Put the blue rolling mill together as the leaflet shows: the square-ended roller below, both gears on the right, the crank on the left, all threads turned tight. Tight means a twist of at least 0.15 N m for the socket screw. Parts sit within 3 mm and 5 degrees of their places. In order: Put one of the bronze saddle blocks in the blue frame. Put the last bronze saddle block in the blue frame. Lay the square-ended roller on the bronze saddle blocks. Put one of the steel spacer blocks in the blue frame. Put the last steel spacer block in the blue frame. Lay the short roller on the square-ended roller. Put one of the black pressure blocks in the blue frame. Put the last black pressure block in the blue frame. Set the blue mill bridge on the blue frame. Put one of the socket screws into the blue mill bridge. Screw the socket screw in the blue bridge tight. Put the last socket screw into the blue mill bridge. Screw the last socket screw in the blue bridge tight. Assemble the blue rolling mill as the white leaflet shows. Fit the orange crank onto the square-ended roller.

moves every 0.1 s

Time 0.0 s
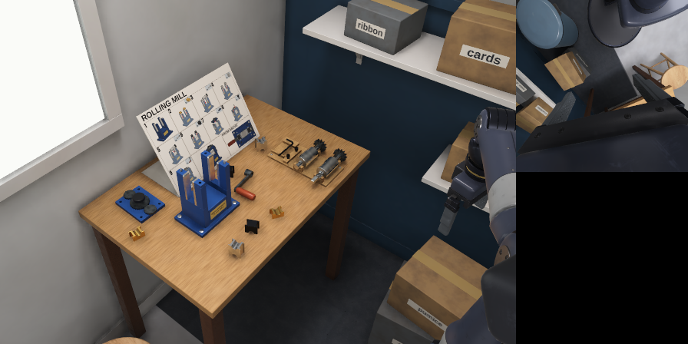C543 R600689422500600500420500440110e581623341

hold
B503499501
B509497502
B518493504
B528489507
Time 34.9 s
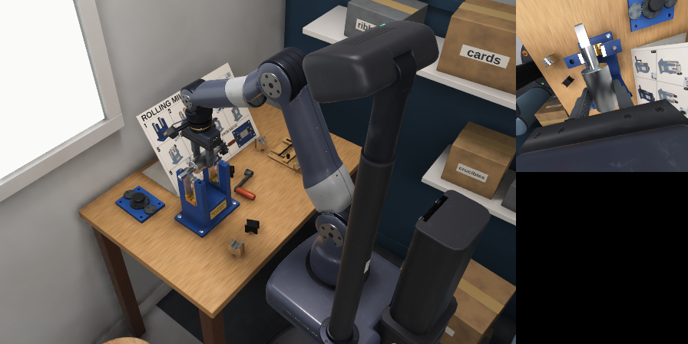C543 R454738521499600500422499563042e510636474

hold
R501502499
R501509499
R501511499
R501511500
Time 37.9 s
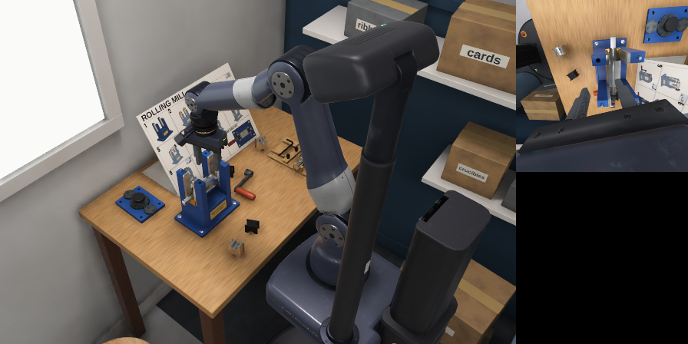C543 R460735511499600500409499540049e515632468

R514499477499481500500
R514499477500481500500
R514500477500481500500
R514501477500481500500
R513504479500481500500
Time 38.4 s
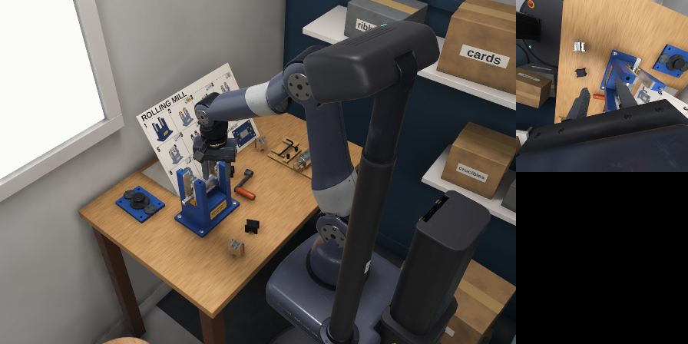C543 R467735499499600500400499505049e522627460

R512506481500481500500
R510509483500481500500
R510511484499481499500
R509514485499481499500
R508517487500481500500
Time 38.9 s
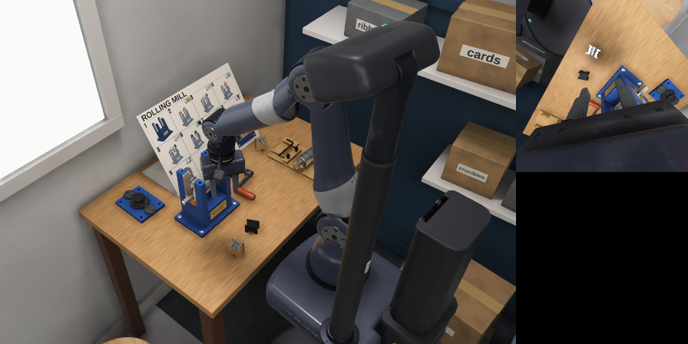C543 R472742490500600500405500469049e524626457

R508520488500481500500
R507521489500481500500
R506523491500481500500
R506524491500481500500
R506524492500481500500
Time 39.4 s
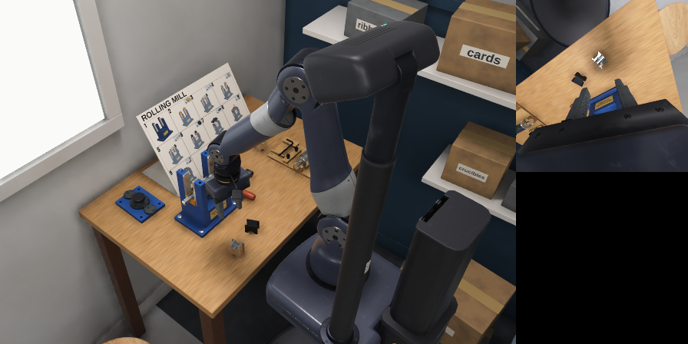C543 R475754484500600500422500437049e519628458

R506525492500481500500
R505525492499481500500
R505525491499481500500
R505524492500482501500
R505522493500485501500
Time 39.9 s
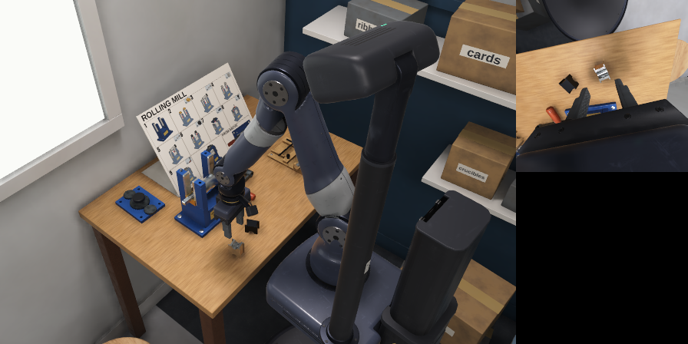C543 R477768480500600500449500414049e510633463

R504519495500489500500
R503515497500493500500
R502509499
R501503500500499500500
hold
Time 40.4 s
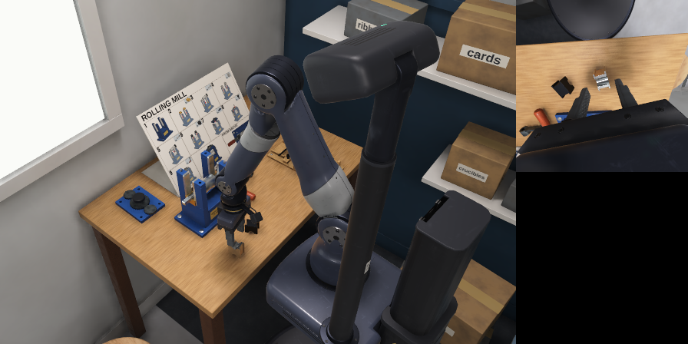C543 R478774479500600500457500410049e504636465

hold
R501500500
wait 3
R500508500
R500516500
R500520500
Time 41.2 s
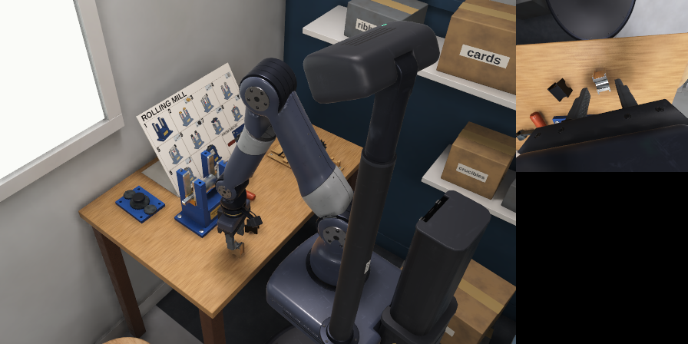C543 R478779479500600500457500410049e501639467

R501519500500500501500
R501515500
R501510500
R500505501
hold
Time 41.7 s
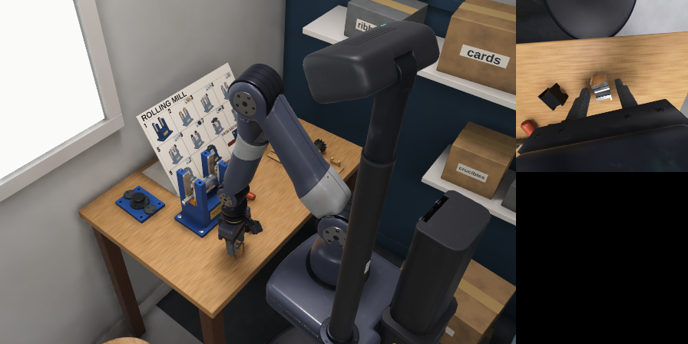C543 R478785479500600500457500410049e494644471

hold
R501499500500500500466
hold
hold
hold
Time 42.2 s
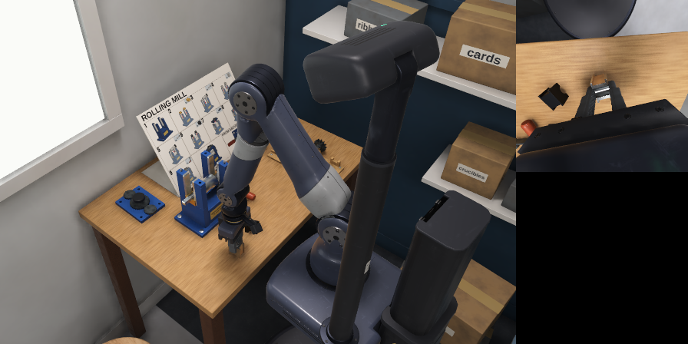C543 R478785479500600500457500410027e494644471

hold
hold
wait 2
R501489500
R501477500
R499464501500501500500
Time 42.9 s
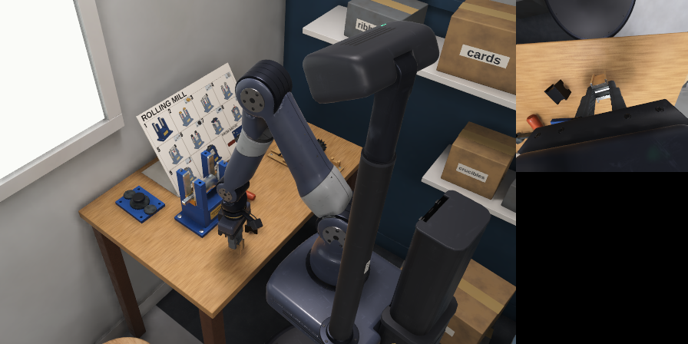C543 R478778479500600500457500410027e498641469

R496454504500502500500
R494450506500503500500
R493450508500504500500
R492449508500504500500
R492449508500504500500
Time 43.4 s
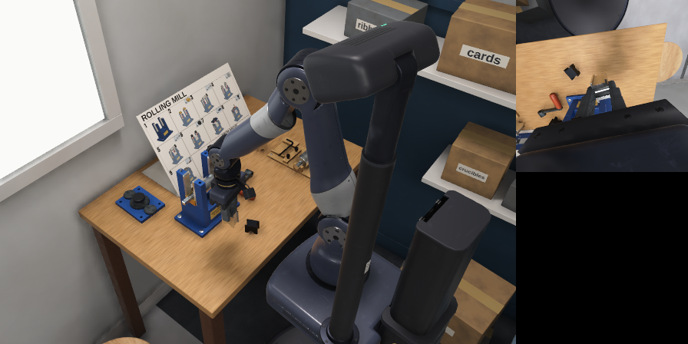C543 R474751483500600500451500413027e519628458

R491450509500504500500
R489451511500504500500
R483458517500505500500
R476465523500505500500
R470477529500505500500
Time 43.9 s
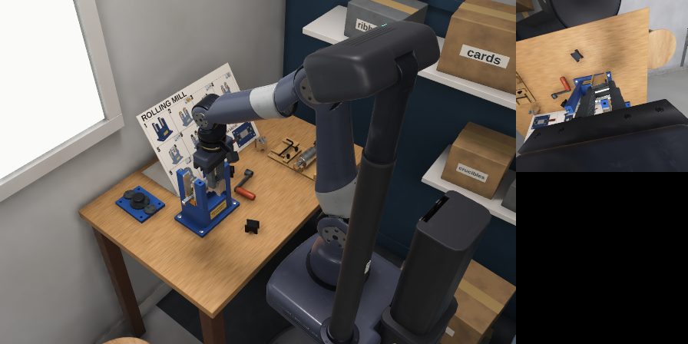C543 R464728492500600500444500417027e527625454

R466488533501505500500
R464496535501504500500
R466499534500503501500
R473504526500503501500
R482509517
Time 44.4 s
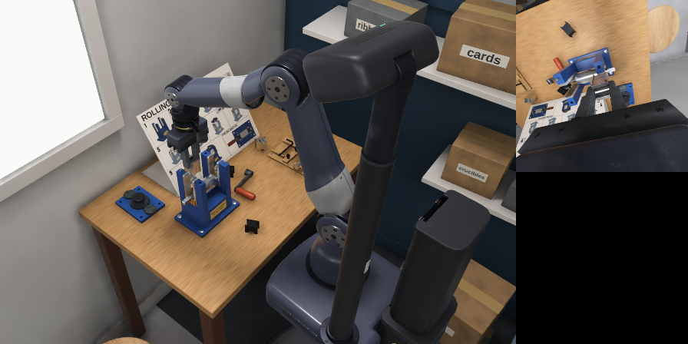C543 R447728508500600500438500421027e512632465

R492510508
R499509503
R501505500
hold
R501499499500501500500
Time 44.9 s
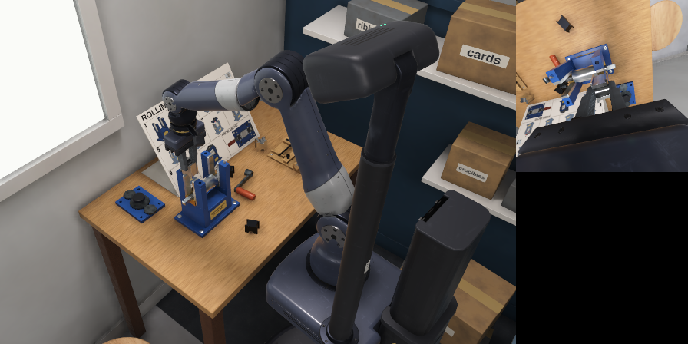C543 R446732510500600500438500422027e508635468

hold
hold
R501504500
R501510500
R501514499
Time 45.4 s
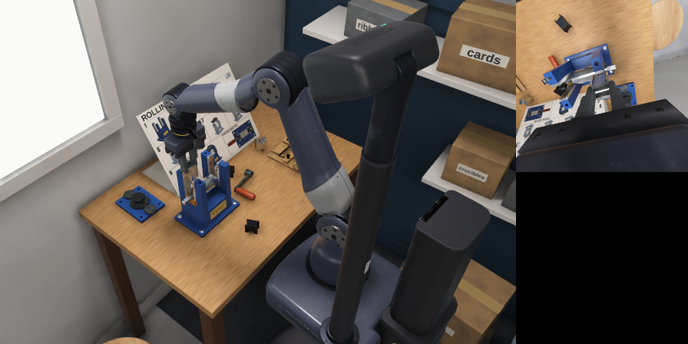C543 R445735510500600500437500422027e507635468

R501515499
R501522499
R502529499
R502531499
R502527499
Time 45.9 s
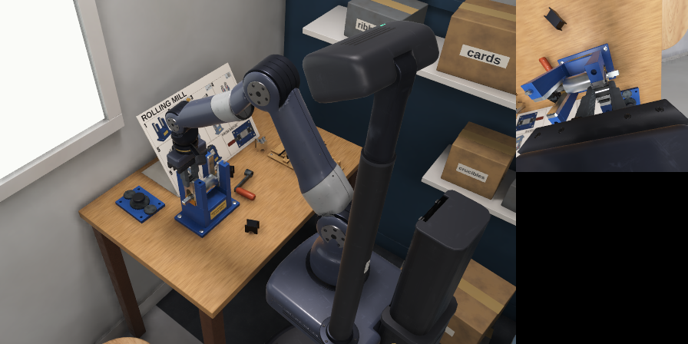C543 R445749510500600500437500422027e502639472

R502520499
R502512499
R502505499
hold
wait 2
R502499499500500500510
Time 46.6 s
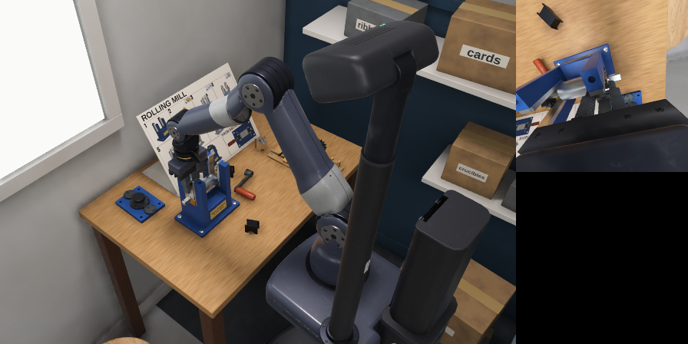C543 R445754510500600500437500422027e500642474

R502499499500500500507
hold
hold
R501493500
R501483500
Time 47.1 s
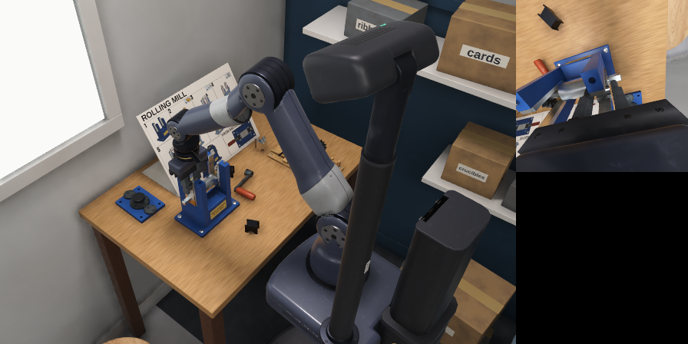C543 R445753509500600500437500422034e500641473

R501469501
R502456502
R508456511500497500515
R516466527500492500500
R523478539500488500500
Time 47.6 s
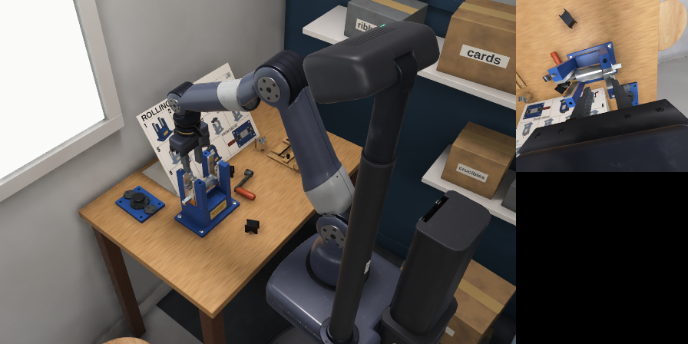C543 R449734515499600500442500419043e509635471

R526487544500487500500
R527496545500487500500
R528505546500486499500
R527513545500486499500
R525520542500486500500
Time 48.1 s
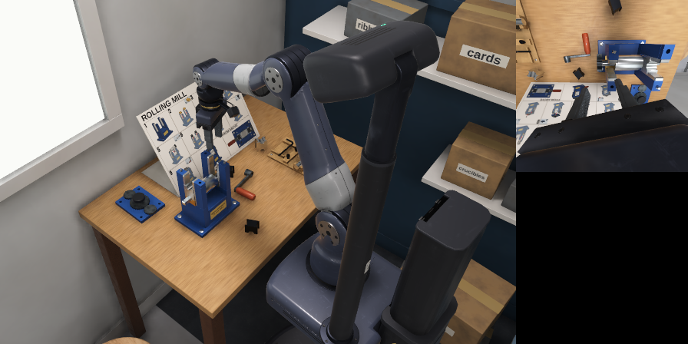C543 R463734540500600500465500406049e513639482

R525524541501486500500
R525526541501487500500
R524526541500487500500
R523525540500487500500
R524525540501487500500
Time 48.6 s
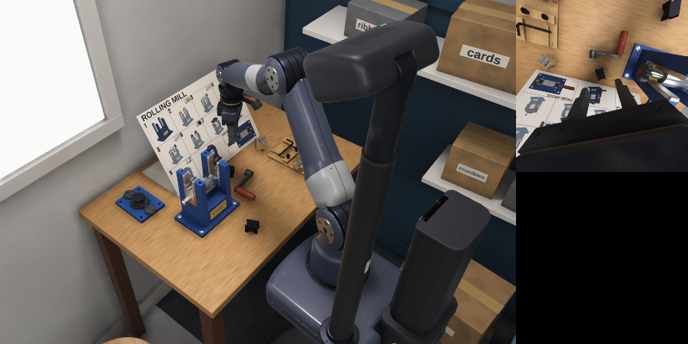C543 R476748563500600499490499401049e514650499

R525525540501487500500
R524525539501487500500
R524526539501487500500
R524525539501487500500
R524525540500486500500
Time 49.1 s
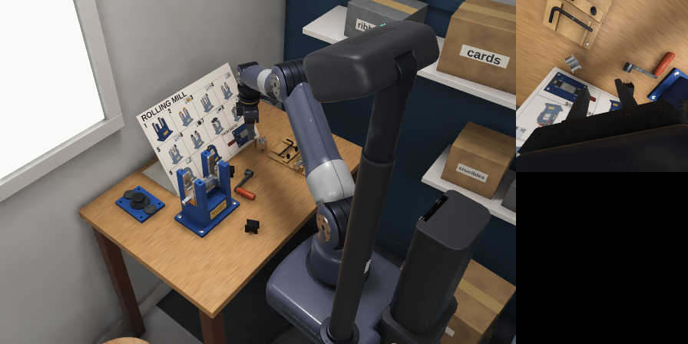C543 R489762585500600500515500401049e518666515

R521524536500488500500
R517523529501491500500
R512518520501493500500
R507513511501496500500
R503508504
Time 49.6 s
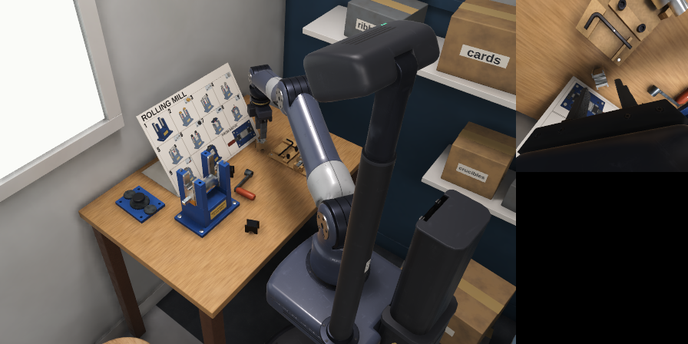C543 R497773599500600499531499405049e521683524

R501503500
hold
hold
R500499500
hold
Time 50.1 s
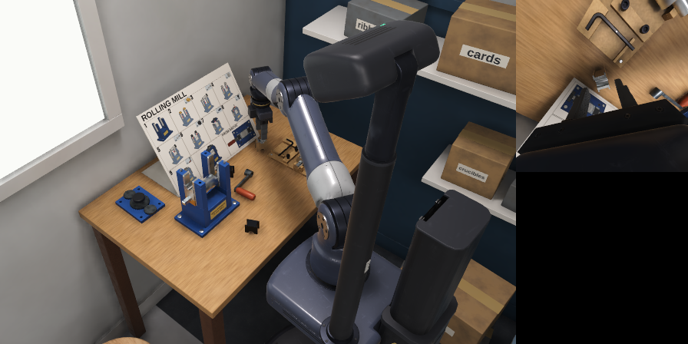C543 R497774600500600500531500405049e521684525

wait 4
R500499498
hold
hold
R500499500
hold
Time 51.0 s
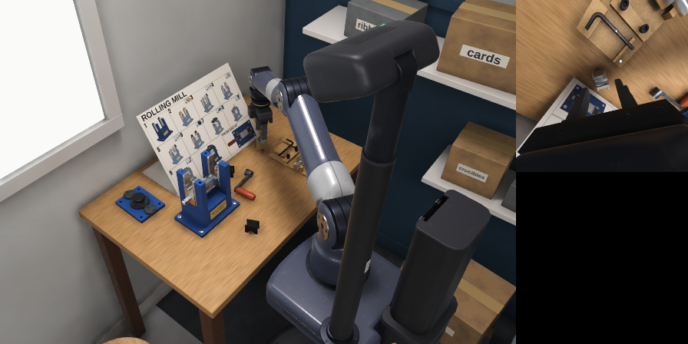C543 R497774599500600500531500405049e521684525

R500500499
R500506499500499500500
R499514500
R500518500
R500518499
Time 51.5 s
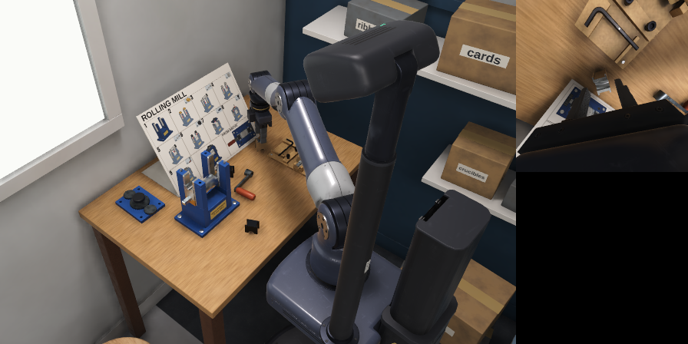C543 R497780600500600500532500405049e520688526

R501513499
R500509500
hold
R500501499
hold
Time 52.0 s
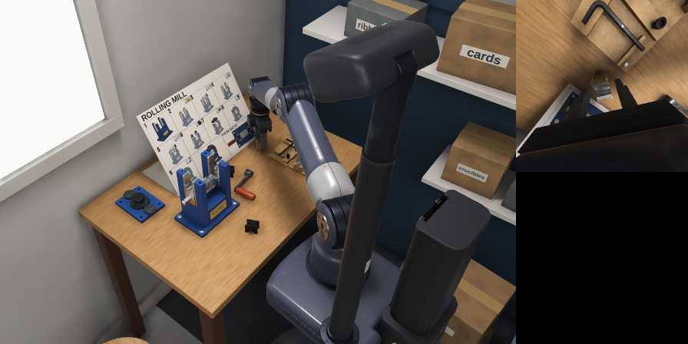C543 R497784600500600500532500405049e520690527

R501499499500500500466
hold
hold
hold
hold
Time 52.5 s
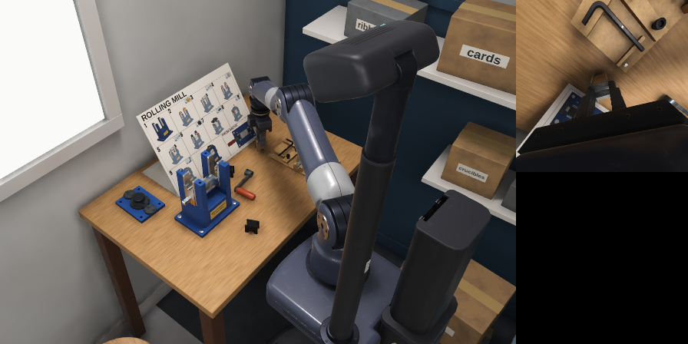C543 R497784600500600500532500405027e520690527

hold
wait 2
R500488499
R499476497
R495464490501504500500
R491459479500508500500
